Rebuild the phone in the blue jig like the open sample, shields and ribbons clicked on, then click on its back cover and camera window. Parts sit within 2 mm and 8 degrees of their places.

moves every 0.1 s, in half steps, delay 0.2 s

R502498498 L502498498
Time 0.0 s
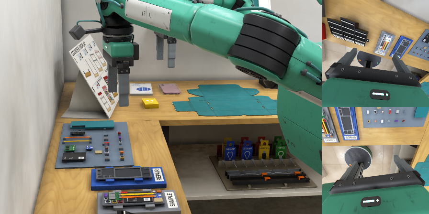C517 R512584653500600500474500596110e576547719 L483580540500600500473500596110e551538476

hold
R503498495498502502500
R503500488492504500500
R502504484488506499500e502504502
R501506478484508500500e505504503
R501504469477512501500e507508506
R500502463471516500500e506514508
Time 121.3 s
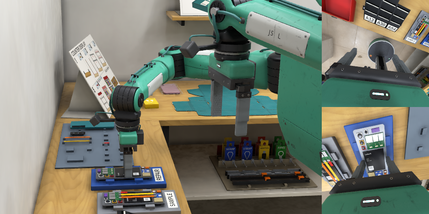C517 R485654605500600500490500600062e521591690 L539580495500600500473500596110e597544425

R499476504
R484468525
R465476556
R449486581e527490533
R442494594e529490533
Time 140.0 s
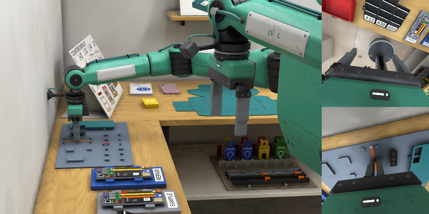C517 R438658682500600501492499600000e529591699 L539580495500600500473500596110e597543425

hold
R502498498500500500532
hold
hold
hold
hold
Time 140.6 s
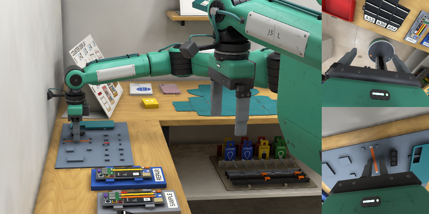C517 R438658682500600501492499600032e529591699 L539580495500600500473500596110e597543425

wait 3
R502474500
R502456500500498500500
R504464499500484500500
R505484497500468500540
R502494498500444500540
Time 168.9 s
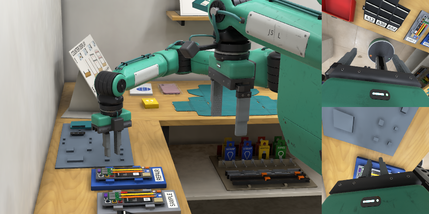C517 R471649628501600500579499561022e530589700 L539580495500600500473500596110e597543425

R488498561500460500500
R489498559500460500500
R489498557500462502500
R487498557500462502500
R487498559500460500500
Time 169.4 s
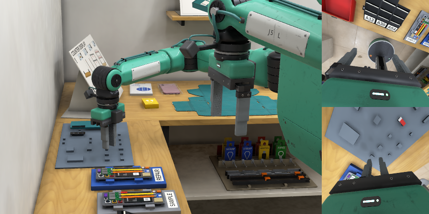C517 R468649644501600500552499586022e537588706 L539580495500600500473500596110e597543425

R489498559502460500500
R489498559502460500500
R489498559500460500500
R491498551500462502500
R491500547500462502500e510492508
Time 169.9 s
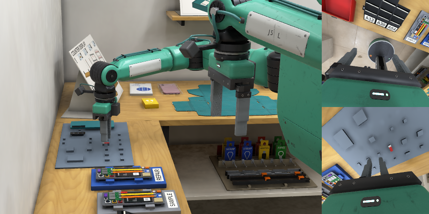C517 R464649660501600500517499599022e542588710 L539580495500600500473500596110e597543425

R491502541500468500500
R493508533500474500500
R497526524
R498540516
R500534508
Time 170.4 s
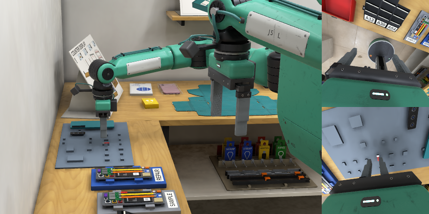C517 R462652671500600500491500600022e545588712 L539580495500600500473500596110e597543425

R502520502
R502506498
R503500497500498500500
hold
hold
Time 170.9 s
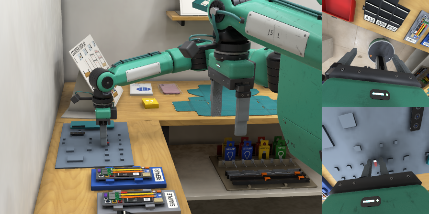C517 R462658672500600500490500600022e545589712 L539580495500600500473500596110e597543425

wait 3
R502496498
hold
R502496498
hold
hold
R502496498500500500485
hold
hold
R502498498
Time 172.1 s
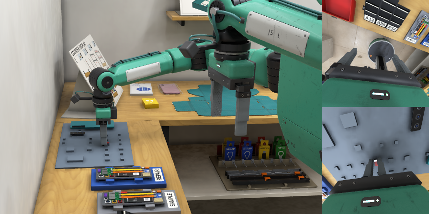C517 R462657672500600500490500600008e545589712 L539580495500600500473500596110e597543425

hold
R502498498502500502497
hold
R502498500500500500500
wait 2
R502498498
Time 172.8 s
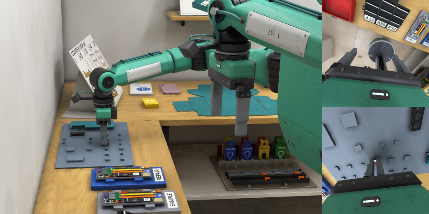C517 R462657672500600500490500600008e545589712 L539580495500600500473500596110e597543425

R502496498
R502480498
R503462495
R507450471
R513450443
R519468416
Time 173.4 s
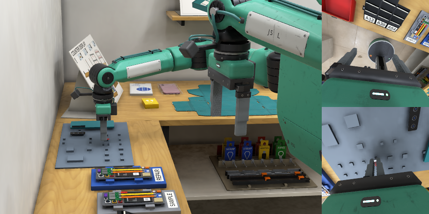C517 R462651669500600500490500600008e545588712 L539580495500600500473500596110e597543425

R521488396e463498473
R523498388e458498468
R524498386
R525498391
R525498391
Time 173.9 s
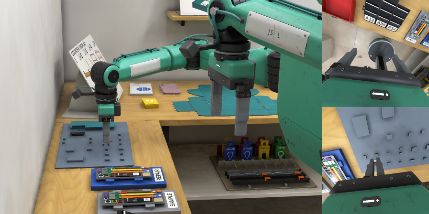C517 R467647642500600501490499600008e536588705 L539580495500600500473500596110e597543425

R523498390
R522498394e447502443
R520506412e456500449
R515514434
R508520465
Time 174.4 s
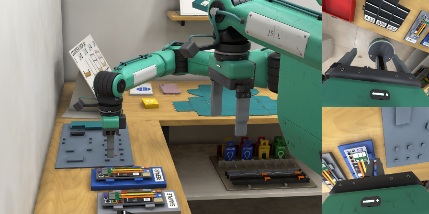C517 R472648614500600501490499600008e523589692 L539580495500600500473500596110e597544425

R504520491
R502512500
hold
R502498500
hold
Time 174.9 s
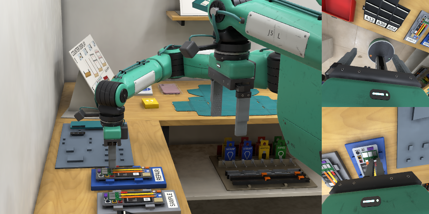C517 R473652610500600500490500600008e521591689 L539580495500600500473500596110e597543425

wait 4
R502498502
hold
hold
hold
R500502500
R500506498
hold
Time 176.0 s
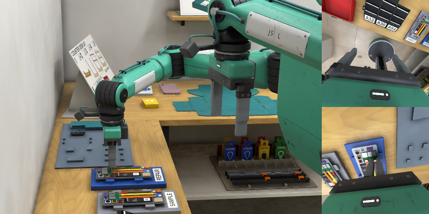C517 R473652610500600500490500600008e521591689 L539580495500600500473500596110e597543425

R502500500
hold
hold
hold
R502498500500500502507
hold
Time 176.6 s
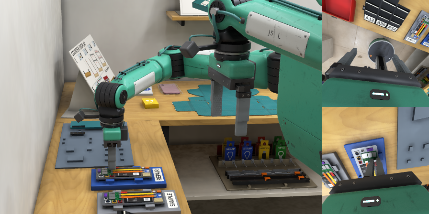C517 R473653610500600500490500600008e521591689 L539580495500600500473500596110e597543425

hold
hold
R502496498
R502488498
R504486501
R507494504
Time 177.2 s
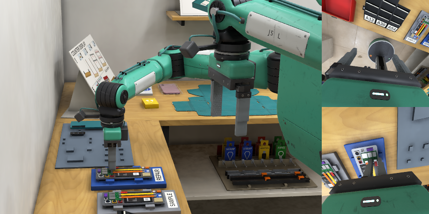C517 R473652610499600500490500600015e521591690 L539580495500600500473500596110e597543425

R509500506
hold
hold
R502498498500500500485
hold
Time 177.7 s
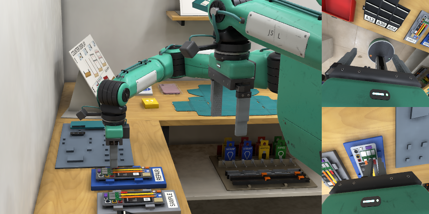C517 R474652611499600500490500600015e522591691 L539580495500600500473500596110e597543425

hold
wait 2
R502504500
R502508500
R502512500
R502514500
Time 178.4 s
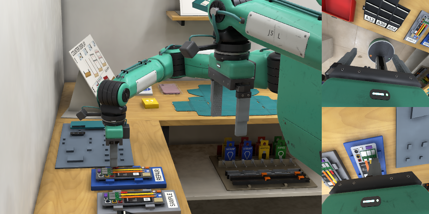C517 R474653611499600500490500600000e522591691 L539580495500600500473500596110e597543425

R502520500
R502524500
R502526500
hold
R502518500
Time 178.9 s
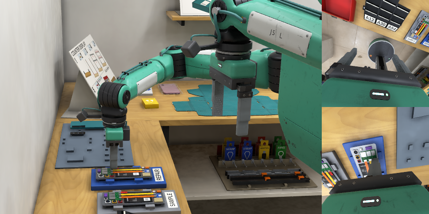C517 R474653611498600500490500600000e522592690 L540580495500600500473500596110e597543425

R502510500
R502504500
R502500500
hold
hold
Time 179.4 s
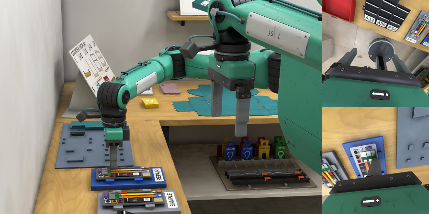C517 R474653611499600500490500599000e522592690 L539580495500600500473500596110e597544425

hold
hold
hold
R501484506
R498472518
R489474551e519482525
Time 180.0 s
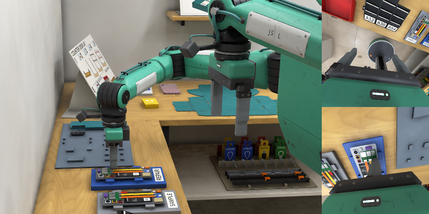C517 R474652611499600500490500600000e522591691 L539580495500600500473500596110e597543425

R481484584
R477492603
R473496609500500500540
R473498609500500500540
R473500609502500498540
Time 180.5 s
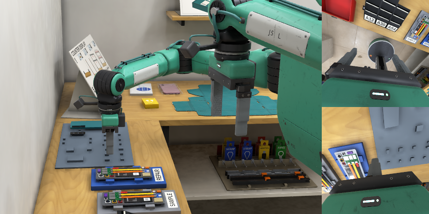C517 R469648633499600500490500600001e532589702 L539580495500600500473500596110e598544425

R473500611502500500540e533492528
R473498609500500500540e531488525
R473496609500500500526
R473498609
R473498609
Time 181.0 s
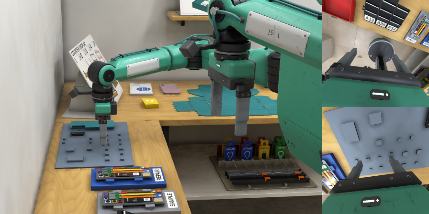C517 R461649663500600500490500599088e542587710 L539580495500600500473500596110e597543425

R473498609
R473498609
R474496607
R474496607e491498494
R474498607e484494490
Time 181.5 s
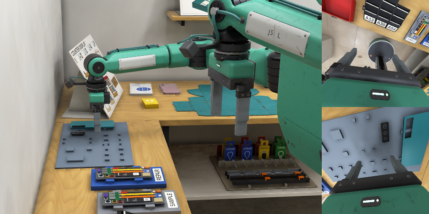C517 R454649693500600500490501599088e545588712 L539580495500600500473500596110e597543425

R476500597
R480504582
R486520554
R493536529
R498532510
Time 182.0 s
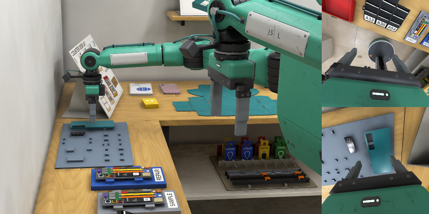C517 R448651717500600499490501599088e541588709 L539580495500600500473500596110e597543425

R500518500
R501506496
hold
hold
hold
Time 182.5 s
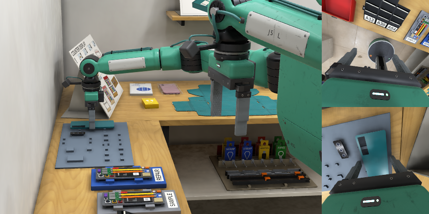C517 R447657719500600500490500599088e540590708 L539580495500600500473500596110e598543425

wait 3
R503496497
hold
hold
R502496498
hold
R502496498502502500482
hold
R502496498500500500500
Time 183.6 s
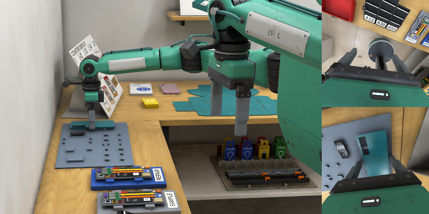C517 R447656718500600500490500600088e540590708 L539580495500600500473500596110e597543425

hold
hold
R502498498500500500496
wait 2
R502480498
R505464495
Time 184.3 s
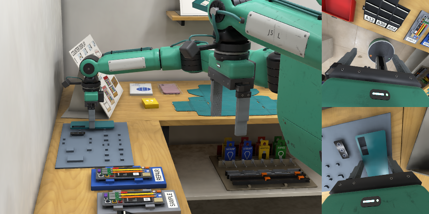C517 R447656718500600501490500600073e540590708 L539580495500600500473500596110e597543425

R512454472
R521454445
R526468420
R532486403
R534498395e514492509
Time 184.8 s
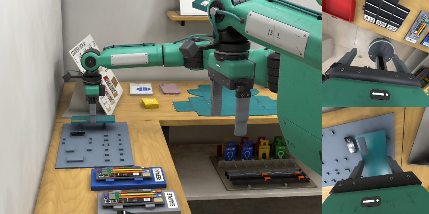C517 R450647710500600501491499600073e544587712 L539580495500600500473500596110e598543425

R534500393
R534498393
R536498393
R536496395
R534498395
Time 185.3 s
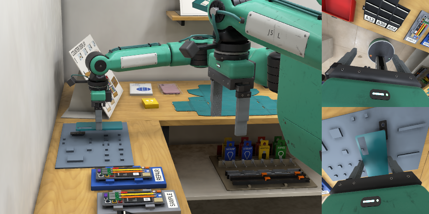C517 R458647682500600501491499600073e546587713 L539580495500600500473500596110e597543425

R534498395
R534498395e473498482
R534498395
R534496395
R534498393
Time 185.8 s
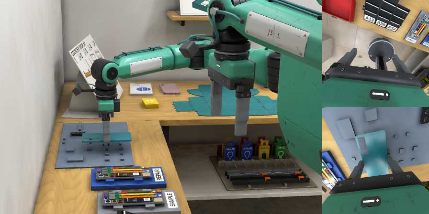C517 R467647654500600501491499600073e540587709 L539580495500600500473500596110e597543425

R533498397
R533498397
R533498397e451500452
R533498397500500502500
R532498405
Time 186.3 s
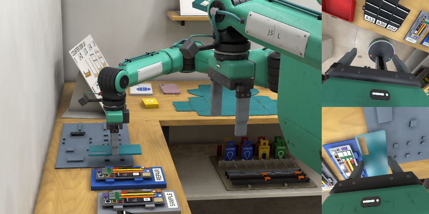C517 R475647625500600501491499600073e529588699 L539580495500600500473500596110e597543425

R526506422
R519516443
R511520470
R506518491
R502508500498500500500
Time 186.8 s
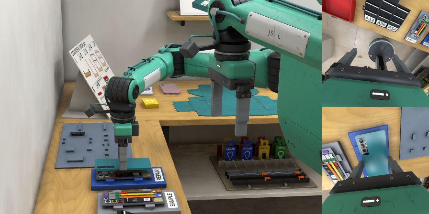C517 R482650604499600501491499600073e520591688 L539580495500600500473500596110e597543425

R502502502
hold
hold
hold
hold
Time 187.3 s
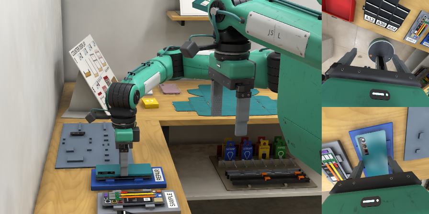C517 R482652604500600500491500600073e520592688 L539580495500600500473500596110e597543425

hold
R502498502
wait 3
R502504500
R502510502
hold
hold
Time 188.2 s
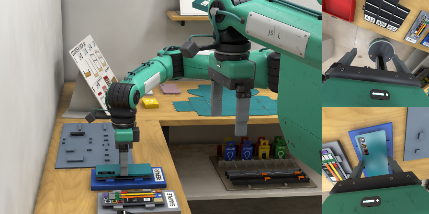C517 R482653604500600500491500600073e520592689 L539580495500600500473500596110e597543425

hold
R502500500500500500510
R502500500500500500508
hold
hold
R502492500
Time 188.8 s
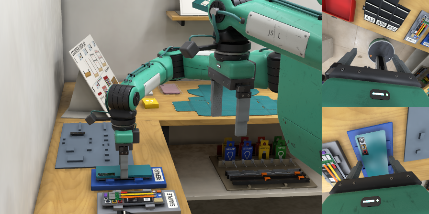C517 R482653605500600500491500600081e520592689 L539580495500600500473500596110e597543425

R502484500
R502484498
hold
R502498498
R502500498502500500460
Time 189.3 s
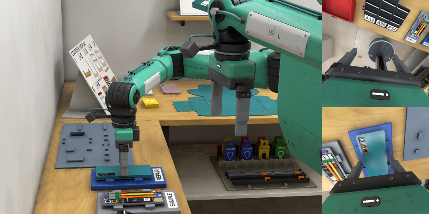C517 R482651604500600500491500600081e520591689 L539580495500600500473500596110e597543425

R502500500502500500460
R502498500500500500463
hold
hold
hold
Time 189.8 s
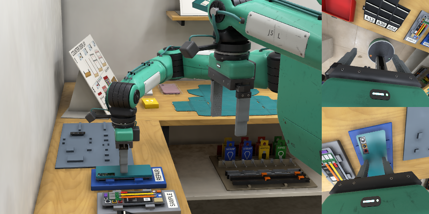C517 R482651604500600501491499600036e520591688 L539580495500600500473500596110e597543425

R502504500e497496495
R502510500
R500514500
R502516498
R502524500
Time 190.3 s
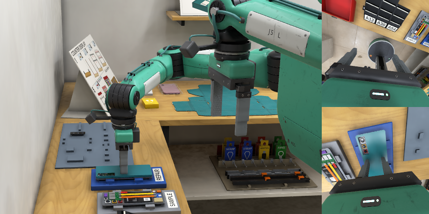C517 R482652604500600501491499600036e520591688 L539580495500600500473500596110e597543424

R502530500
R502530500
hold
R502520500
R502510500
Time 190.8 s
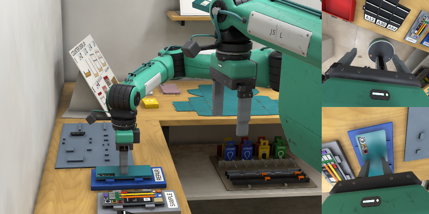C517 R482653604499600500491500600036e520592688 L540580495500600500473500596110e597543424

R502502500
R502494500
hold
R502500500
hold
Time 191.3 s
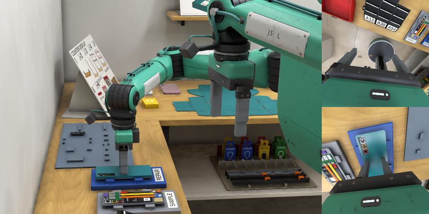C517 R481652604500600501491499600036e520592688 L539580495500600500473500596110e597543424

hold
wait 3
R499486504
R495476515
R480476543
R467486573
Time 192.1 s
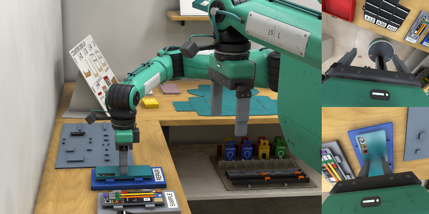C517 R481651605500600501490499600036e521591689 L539580495500600500473500596110e597543424

R458494587e530490538
R454498594e531490536
R454496594e531496534
R454498596e528498529
R454500594e522500521
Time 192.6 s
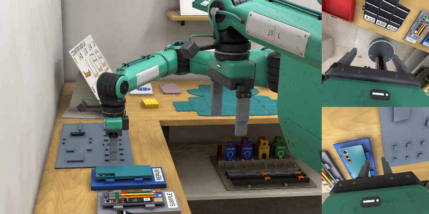C517 R471649626500600500490500600036e530589700 L539580495500600500473500596110e597543425

R454498594e520498519
R454498594e515498514
R454496596e508500508
R455498592e507500506
R455496592e498496500
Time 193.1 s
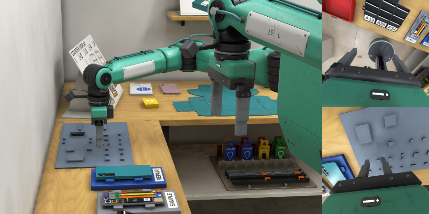C517 R458649652500600500490500600036e535588705 L539580495500600500473500596110e597543424

R454496594
R454498594
R454498594
R455498592
R462504580
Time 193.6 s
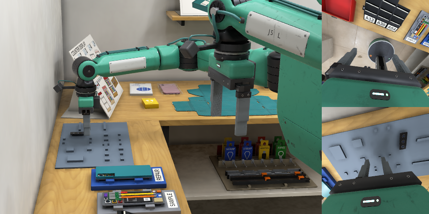C517 R446649678500600500490500600036e534588704 L539580495500600500473500596110e597543425

R469512563
R481526539
R492536517
R499532504
R500516498e492502492
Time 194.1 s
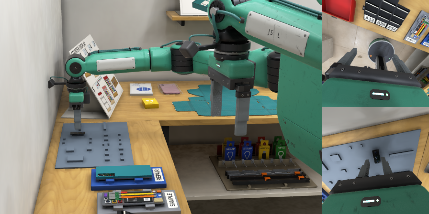C517 R437653696500600500490500600036e530591700 L539580495500600500473500596110e597543425

hold
R503498497
hold
R502498498
hold
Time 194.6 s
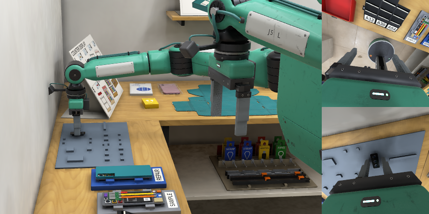C517 R437657696500600501490499600036e530591699 L539580495500600500473500596110e598543424

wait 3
R502496498
hold
R503496497
hold
R502496498
hold
R502496498500500500482
hold
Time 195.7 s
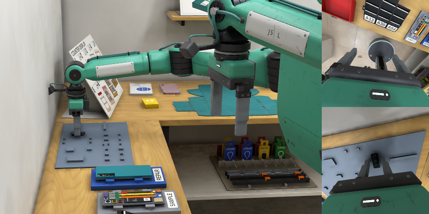C517 R437657696500600501491499600036e530591699 L539580495500600500473500596110e597543424

hold
hold
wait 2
R502482498
R503466495
R511452478
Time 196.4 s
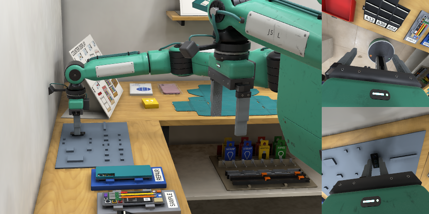C517 R437656695500600501490499600018e530591700 L539580495500600500473500596110e597543424

R513458470
hold
R503494495
hold
hold
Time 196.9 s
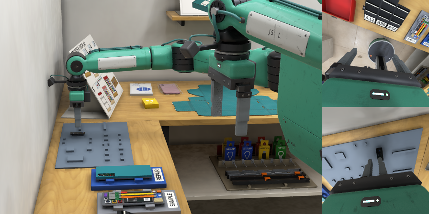C517 R438649691500600501491499600018e531588701 L539580495500600500473500596110e597543424

R500498510500500500518
R495504521500502500500
R495518521
R497530514
R501530506
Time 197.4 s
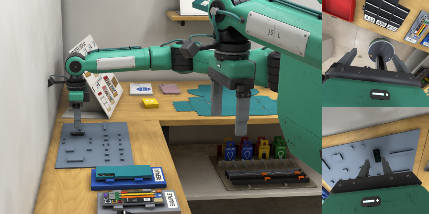C517 R437651695500600500491500600036e530589700 L539580495500600500473500596110e597543424

R502522500
R502512498
R502508498
R502502498
hold
